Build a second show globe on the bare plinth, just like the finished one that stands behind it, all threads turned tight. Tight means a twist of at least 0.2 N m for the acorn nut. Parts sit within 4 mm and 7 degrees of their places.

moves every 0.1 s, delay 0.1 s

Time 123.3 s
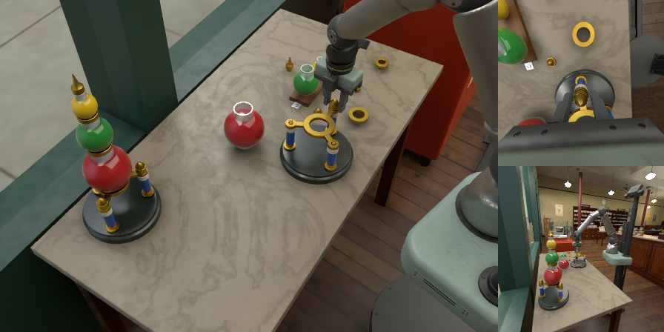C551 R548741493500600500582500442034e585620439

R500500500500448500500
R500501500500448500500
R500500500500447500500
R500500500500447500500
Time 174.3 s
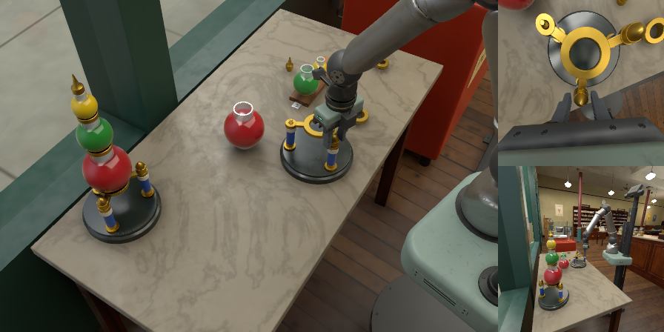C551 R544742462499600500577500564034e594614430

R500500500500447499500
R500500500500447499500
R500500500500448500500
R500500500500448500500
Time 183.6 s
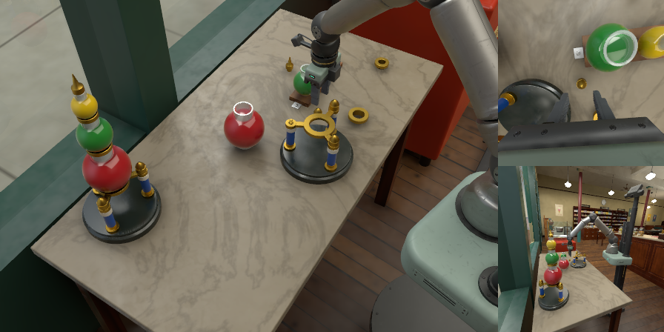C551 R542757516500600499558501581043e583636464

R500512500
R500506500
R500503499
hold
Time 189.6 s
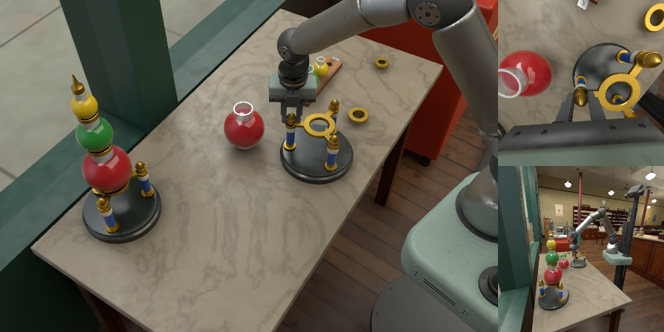C551 R519741480500600500599500486024e573626434

R500502500500551500500
R500502500500550500500
R500502500500550500500
R500502500500550500500
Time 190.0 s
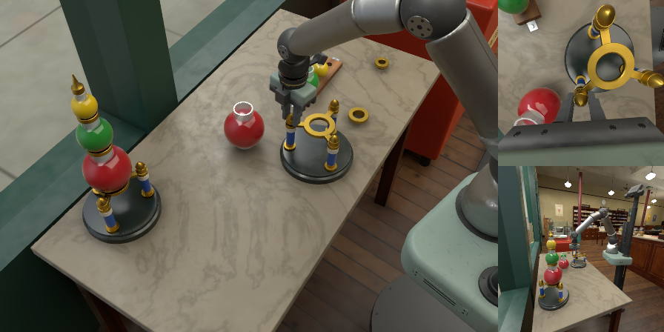C551 R519741480500600500562500421024e569627429

R500502500500551500500
R500502500500551500500
R499502500500547500500
R499501500500529500500
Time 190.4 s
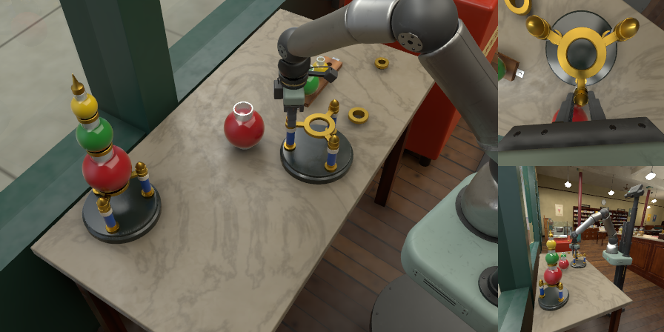C551 R519741480500600500490500401024e565629423

R499501500500510500500
hold
hold
R500502500500500500510
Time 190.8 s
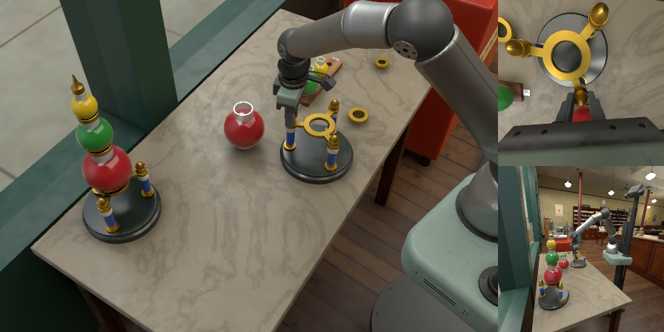C551 R519741480500600500465500406024e563630421

hold
hold
hold
R499499500500488500500
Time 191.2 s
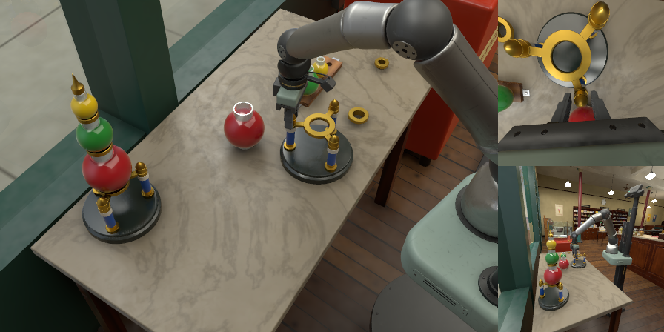C551 R519741480500600500465500406034e563630421

R499500500500467500500
R500500501500452500500
R501500500500448500500
R500499500500448500500
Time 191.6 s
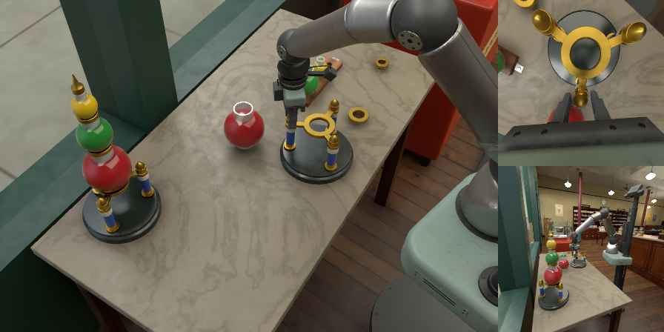C551 R519741480500600500518500402034e565628425

R500500500500447500500
R500500500500447500500
R500500500500448500500
R500500500500447500500
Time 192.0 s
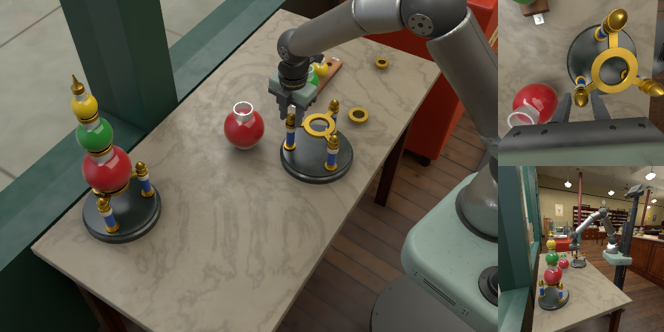C551 R519741480500600500583500445034e570626431

R500500500500447500500
R500500500500448500500
R500500500500448500500
R500500500500447500500
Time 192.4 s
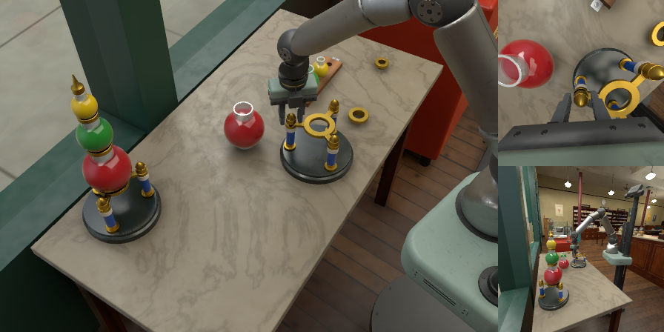C551 R519741480500600501598500522034e574625436

R500500500500447500500
R500500500500448500500
R500500500500448500500
R500500500500447499500
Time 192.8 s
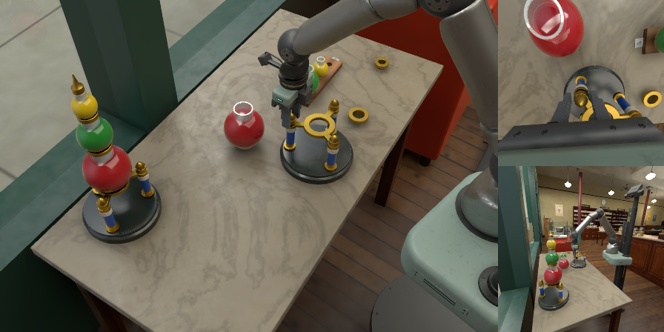C551 R519741480499600500552500586034e578625442

R500500500500447499500
R500500500500448500500
R500500500500448500500
R500500500500447500500
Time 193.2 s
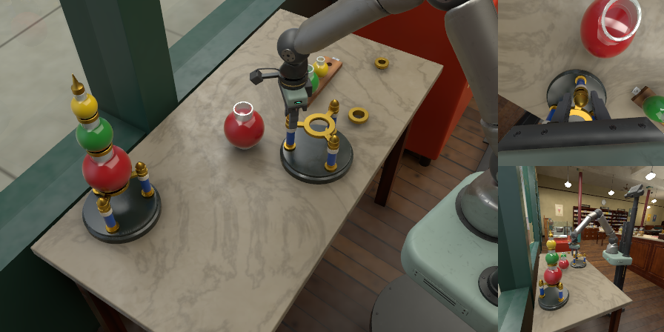C551 R519741480500600500474500596034e582626448

R500500500499447500500
R501501500499448500500
R500501500500448500500
R500500499500447500500
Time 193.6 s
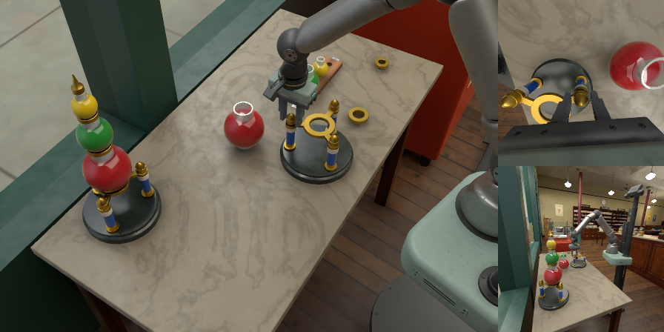C551 R519741480500600500412500548034e586627455

R500500500500447500500
R500500500500448500500
R500500500500448500500
R500500500500455501500
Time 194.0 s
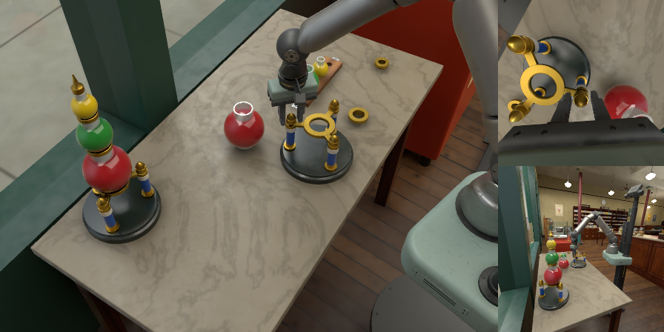C551 R519741480501600500405501469034e590630461

R501500500500469501500
R501500500500483500500
hold
R499500500500499500500
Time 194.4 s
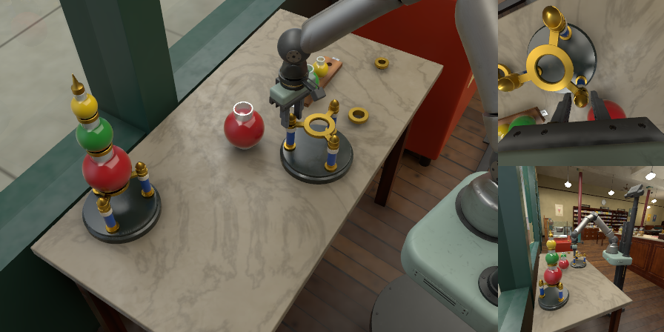C551 R519741480500600500425500434034e593632465

hold
R500500500500500500466
hold
R500500500
